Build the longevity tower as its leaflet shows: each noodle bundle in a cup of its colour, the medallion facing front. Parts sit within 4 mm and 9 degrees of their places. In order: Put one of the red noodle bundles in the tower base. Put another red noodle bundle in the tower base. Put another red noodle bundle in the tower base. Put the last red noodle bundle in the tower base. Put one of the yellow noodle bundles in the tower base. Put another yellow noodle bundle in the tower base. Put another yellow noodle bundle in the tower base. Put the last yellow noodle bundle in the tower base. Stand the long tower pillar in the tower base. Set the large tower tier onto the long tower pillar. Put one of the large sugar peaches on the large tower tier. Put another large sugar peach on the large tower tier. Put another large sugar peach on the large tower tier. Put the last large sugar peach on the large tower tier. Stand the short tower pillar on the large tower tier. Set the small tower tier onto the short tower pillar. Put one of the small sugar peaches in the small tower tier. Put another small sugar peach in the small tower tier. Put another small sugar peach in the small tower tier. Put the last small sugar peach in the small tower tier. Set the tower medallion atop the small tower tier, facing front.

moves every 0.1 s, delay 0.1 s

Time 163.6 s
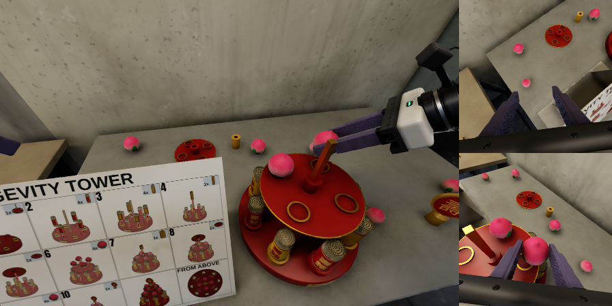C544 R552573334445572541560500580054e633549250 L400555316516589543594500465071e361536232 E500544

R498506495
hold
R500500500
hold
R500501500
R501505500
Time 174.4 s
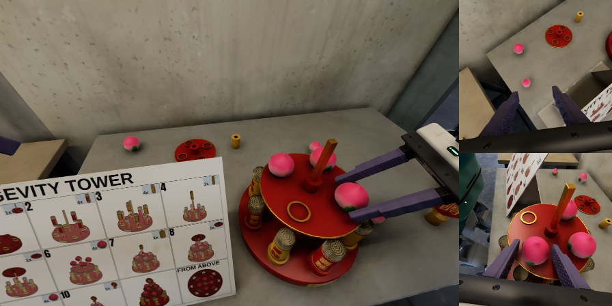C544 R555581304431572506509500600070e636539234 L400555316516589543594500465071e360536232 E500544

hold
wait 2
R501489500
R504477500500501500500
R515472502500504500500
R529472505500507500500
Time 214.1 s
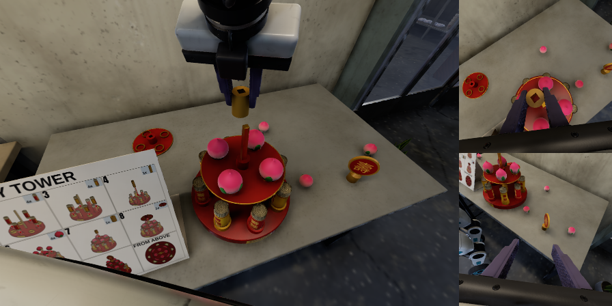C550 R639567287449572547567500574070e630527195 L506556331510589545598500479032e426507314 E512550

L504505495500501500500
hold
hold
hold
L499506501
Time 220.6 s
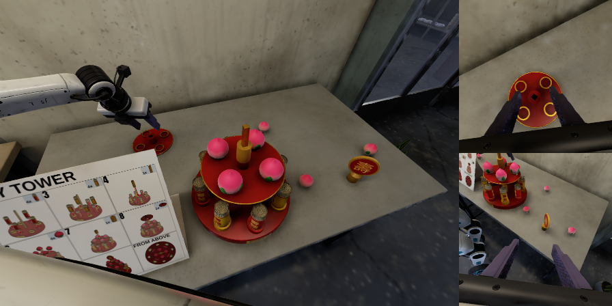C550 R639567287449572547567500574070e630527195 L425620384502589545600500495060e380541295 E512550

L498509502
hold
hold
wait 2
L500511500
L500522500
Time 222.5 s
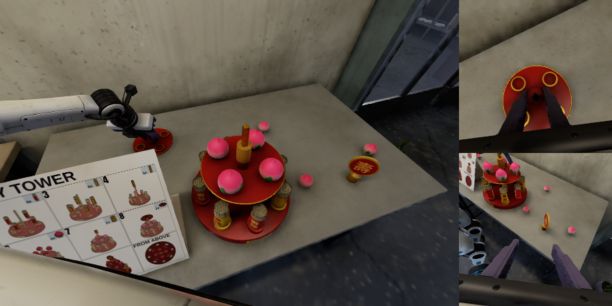C550 R639567287449572547567500574070e630527195 L424633385502589545600500495033e383546297 E512550

L510463494500502500500
L518458489500504500500
L524457485500505500500e495484496
L528461481499505500500
L530464480499504500500
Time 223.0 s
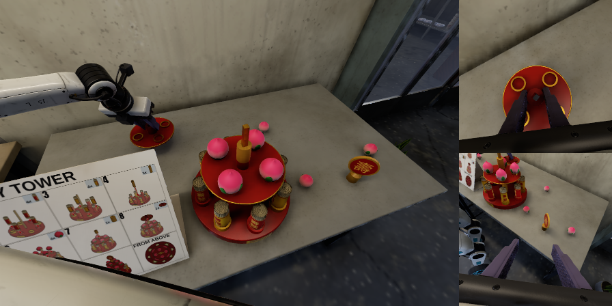C550 R639567287449572547567500574070e630527195 L432614380505589546599500490033e379539294 E512550

L532465479500504500500
L534466479500505500500
L534467479499505500500
L535467478499505500500
L534468477500505500500e510484509
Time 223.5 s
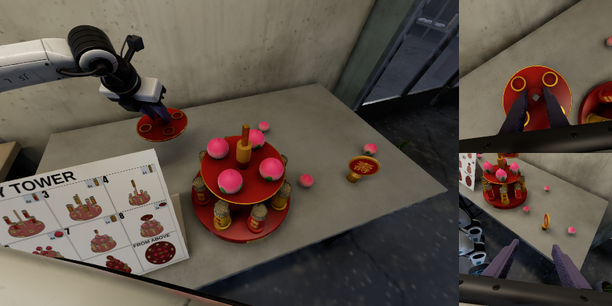C550 R639567287449572547567500574070e630527195 L449594368508589545598500481033e381534296 E512550

L534468477500505499500
L534468478500504499500
L534468478499504500500
L534468478499505500500
L534468478500505500500
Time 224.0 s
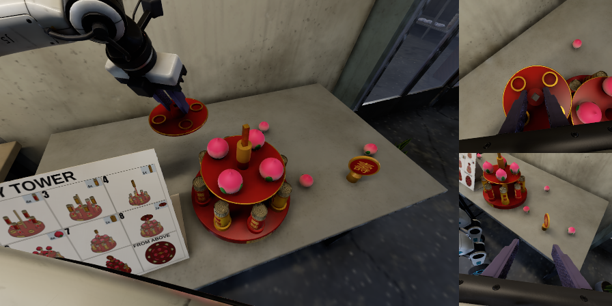C550 R639567287449572547567500574070e630527195 L468576355512589544596500473033e389525302 E512550

L534468478500505500500
L534468478500505500500
L534468478500505500500e527475508
L535469477500504499500
L536471476500504499500
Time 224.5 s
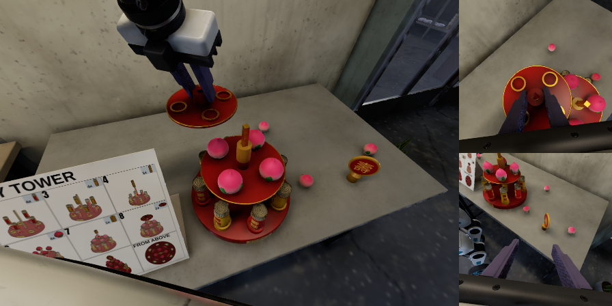C550 R639567287449572547567500574070e630527195 L487558342516589542593501464033e403514308 E512550

L538477475500505500500
L537485476500505500500
L530502481500504499500
L520518487500504499500
L510523493
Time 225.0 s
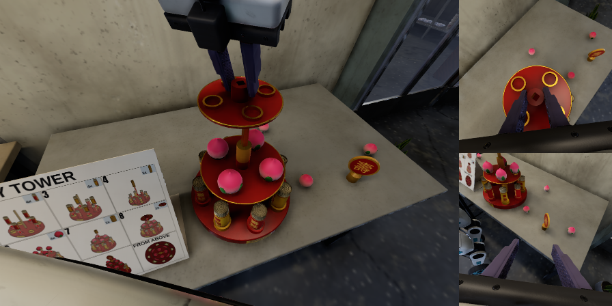C550 R639567287449572547567500574070e630527195 L506549329519589541590500457033e420505311 E512550

L503518498500501500500
L501510499
hold
hold
hold
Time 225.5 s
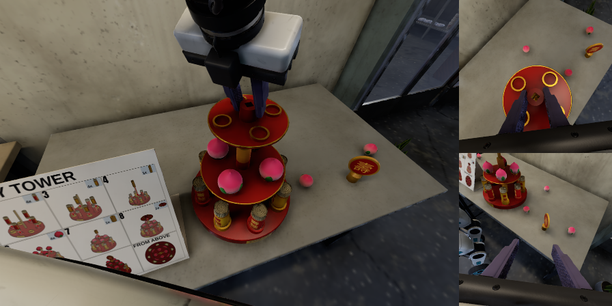C550 R639567287449572547567500574070e630527195 L509557327521589540589500454033e422508313 E512550

L499504500
L498509500500501500500
L498511500
L499510500
L500509499
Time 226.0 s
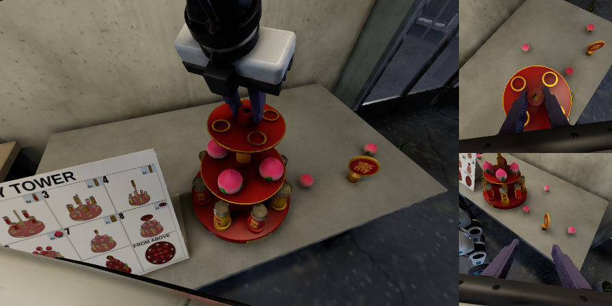C550 R639567287449572547567500574070e630527195 L508561327521589540589500453033e421509314 E512550

L500507500e499500500
hold
L500500500
hold
hold
L500505500
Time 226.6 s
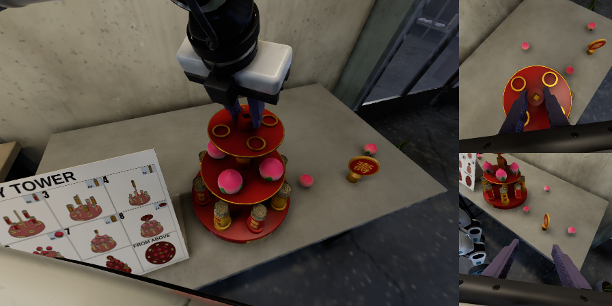C550 R639567287449572547567500574070e630527195 L508563327521589540589500454033e421510314 E512550

L500512500
L500519500
L500522500
L500518500
L500513500
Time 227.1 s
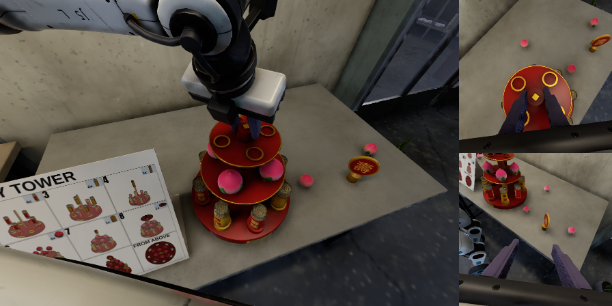C550 R639567287449572547567500574070e630527195 L508572327521589540589500454033e421514315 E512550

L500508500
L500505500
hold
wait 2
L500500500500500500517
hold
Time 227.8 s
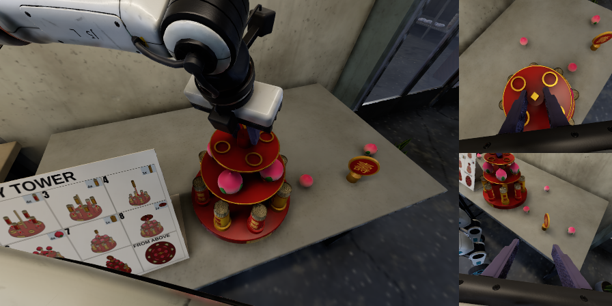C550 R639567287449572547567500574070e630527195 L508575327521589540589500454033e421516316 E512550

hold
hold
hold
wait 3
R500490502 L499487500
R499484507500502500500 L497474500
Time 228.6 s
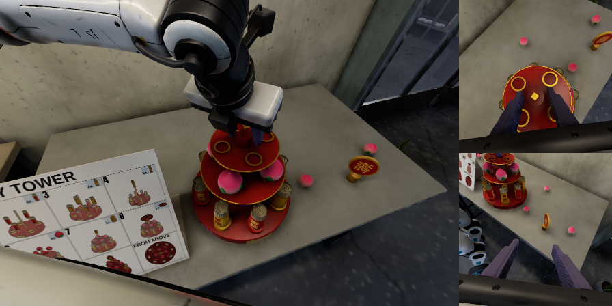C550 R639567287449572547567500574070e630527195 L508575327521589540589500453050e421516316 E512550

R497497522498506498500 L487465501
R495515537497510497500 L475462503
R494525544497511497500 L462470505e464493483
R495526544497511497497 L452482505e455501479
R495526542497512497500 L448492505
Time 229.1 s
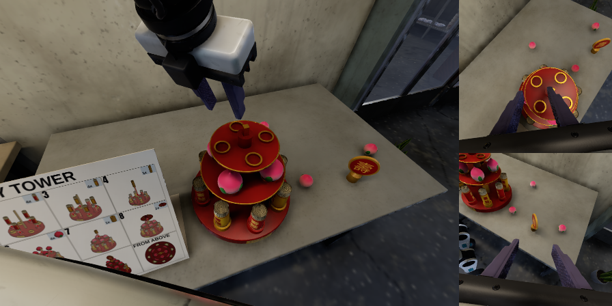C550 R637571303459576550577501563070e632533202 L495557329521589540588500453050e410510310 E512550

R495527542497512497500 L447498506
R496528542497512498500 L447502506
R496527542497512498500 L447504506
R496528541497512497500 L447505506
R496527541497512497500 L446505506
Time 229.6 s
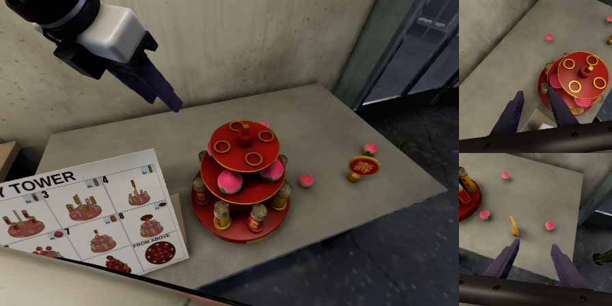C550 R635586327473581552590501544067e633547219 L465557332522589540588500453050e383520295 E512550

R495528541496512498500 L447505506
R496528541496512498500 L447505506
R496528540496512498500 L447505506
R496528539496512498500 L447505506
R496529539496512498500 L447506506
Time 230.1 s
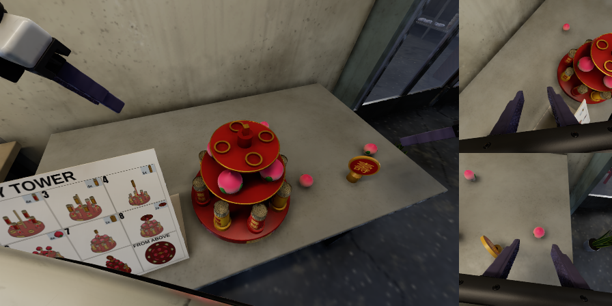C550 R632601349487586550597501523067e628557241 L435560336522589540588500453050e367532272 E512550

R496529539496512498500 L447506506
R496527533497510499500 L447506506
R498524526498508499500 L449507506
R500521516499506499500e488501514 L455508505e498510482
R500517507499504499500e492502509 L463509504e499510487
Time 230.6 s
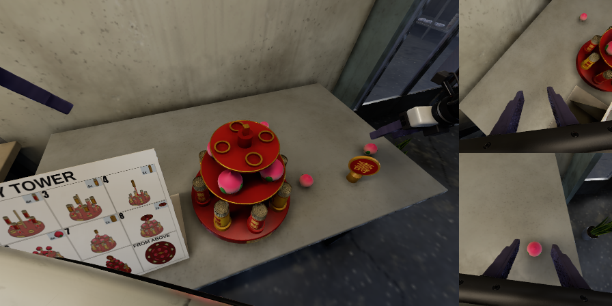C550 R630616367497589546600501505067e615560262 L406563339522589540588499453050e362538254 E512550

R502509502 L476511502
L487512501
L495509501500499501500
hold
L500500500
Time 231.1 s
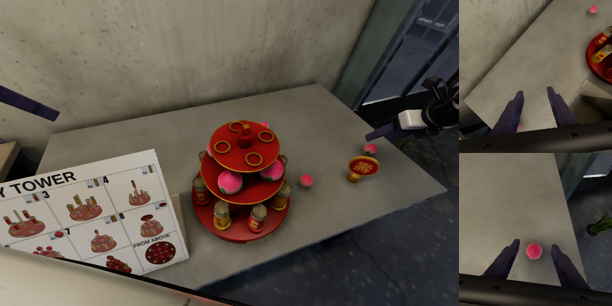C550 R630620368498589545600500503067e613561265 L397569341521589540589500454050e361541249 E512550

hold
R500502500
R500510500
R500520500
R500526500
R500527500
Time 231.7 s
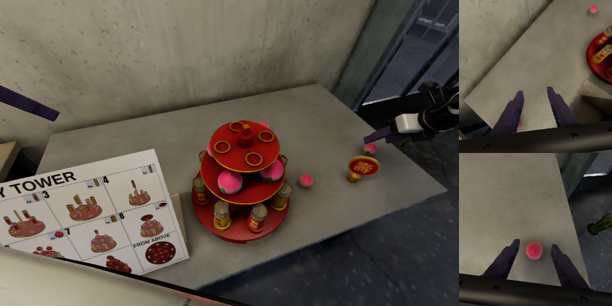C550 R630624368499589545600500503067e612562265 L397568341521589540589500454050e361541249 E512550

R500522500
R500516500500499499460
R500509500500500500460
R500504500500500500460
hold
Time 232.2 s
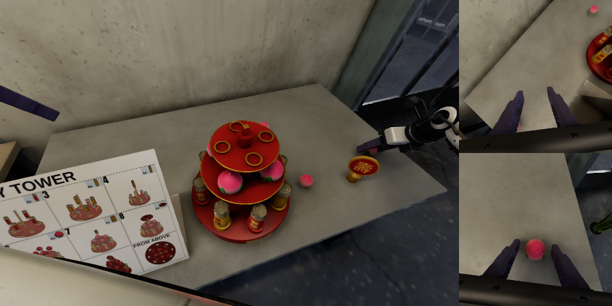C550 R630635368498589545600500503067e609566266 L397568341521589540589500454050e361541249 E512550

R500500500500500500460
R500500500500500500490
R500500500500500500490
R500500500500500500490
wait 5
R497489499
R493477497500499500500
R481471491500497500500
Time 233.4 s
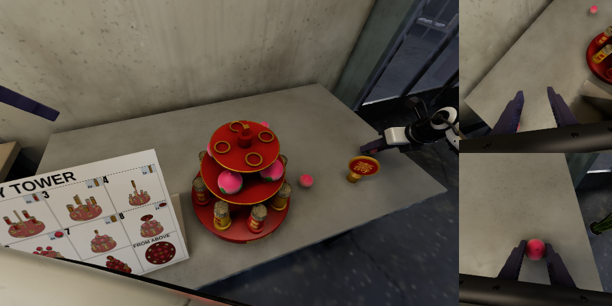C550 R630633368498589545600500503041e610566265 L397568341521589540589500454050e361541249 E512550

R468471485500495500500
R461473481500494500500
R459474481499494501500
R459475481499495501500
R458476481499495501500
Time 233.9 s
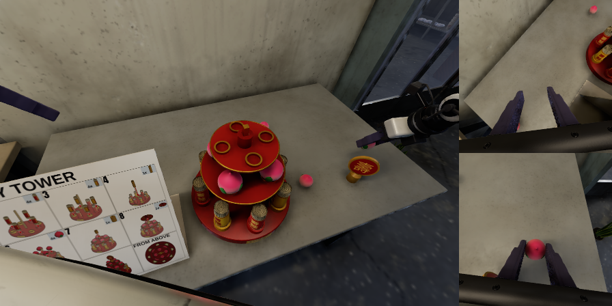C550 R613618361496589546599499512041e619564255 L397568341521589540589500454050e361541249 E512550

R458476481499494501500
R459475481500494501500
R458476481500494501500
R458476481499494501500
R458475482499495501500
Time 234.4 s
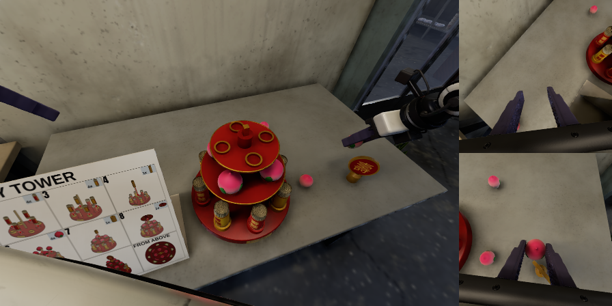C550 R590604350491589545598499522041e622561251 L397568341521589540589500454050e361541249 E512550

R458475482499495500500
R458476481499494500500
R458476481500494501500
R459476481500494501500
R459476481499494500500
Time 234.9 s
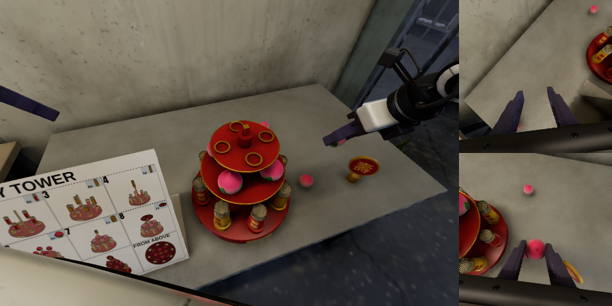C550 R566590340486589544595499531041e620558256 L397568341521589540589500454050e361541249 E512550

R459476482499495500500
R458476481500495500500
R459476481500494500500
R459477481499494500500
R458477481499495501500e482478523
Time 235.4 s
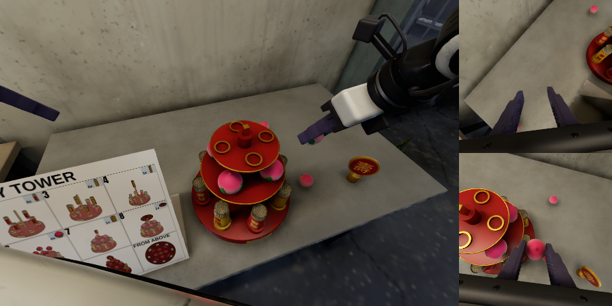C550 R543577329482589542591499541041e612553269 L397568341521589540589500454050e361541249 E512550

R458478480500495501500e484469520
R458480480500495500500e481469520
R458484480500494500500e475475520
R462494483500495500500
R470505486500496501500
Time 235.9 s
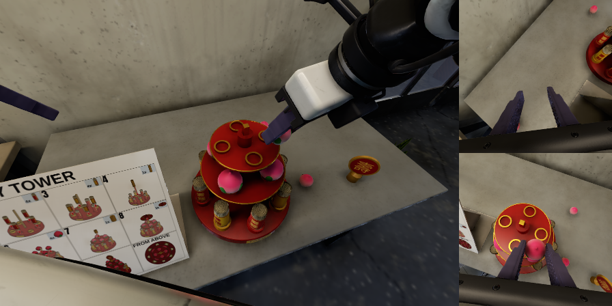C550 R520565318478589540587499550041e601539281 L397568341521589540589500454050e361541249 E512550

R482512492500497501500
R493514497
R499510499
hold
hold
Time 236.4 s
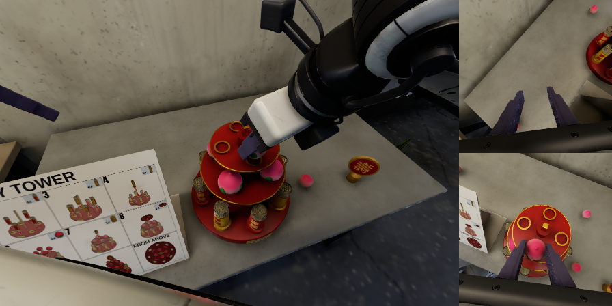C550 R511570314476589539585499553041e595541284 L397569341521589540589500454050e361541249 E512550

hold
R500503501499500500500
R500507502
R500509501
R500509500
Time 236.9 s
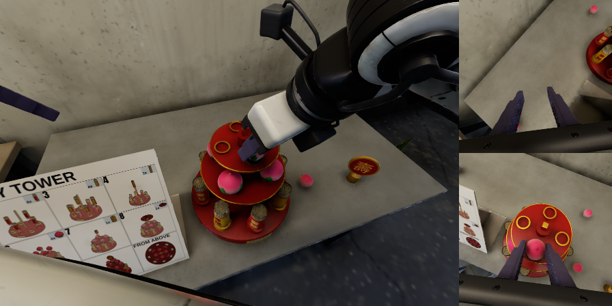C550 R511573315476589538585500553041e596542284 L397569341521589540589500454050e361541249 E512550

R500508500
R500505500
R500503500
R500501500
hold
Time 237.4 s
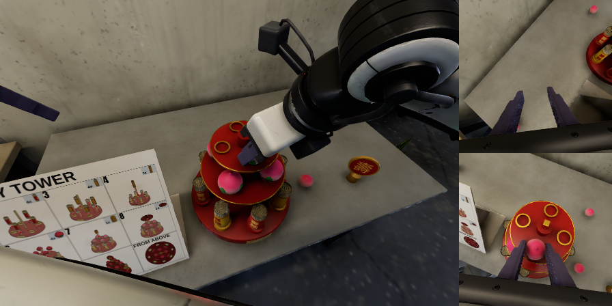C550 R511576315476589538585500553041e596544284 L397569341521589540589500454050e361541249 E512550

hold
R500500500500500501517
hold
hold
hold
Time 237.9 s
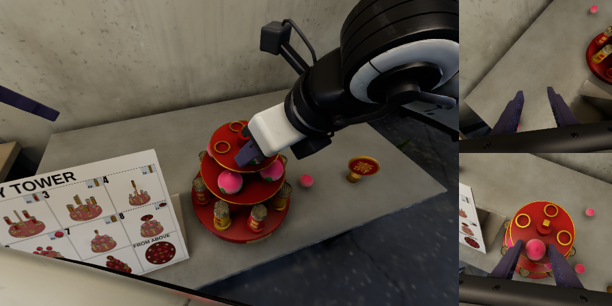C550 R511576315475589538584501553058e597544283 L397569341521589540589500454050e361541249 E512550

hold
hold
R500488500 L498491499500501500500
R502475500 L493487498500502500500
R512467498 L482504497500506500500
R524466495e518474488 L472526495500510500500
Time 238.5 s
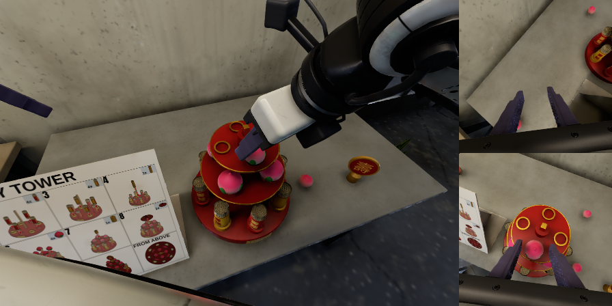C550 R512568315475589538584501553058e596541284 L395566340522589540587500451050e361541250 E512550

R536477492e532480477 L468536494500511500500
R544491490 L468538494500511500518
R548502490 L470538493500511500500
R548509490 L469539493500511500500
R547512490 L470540494500512500500
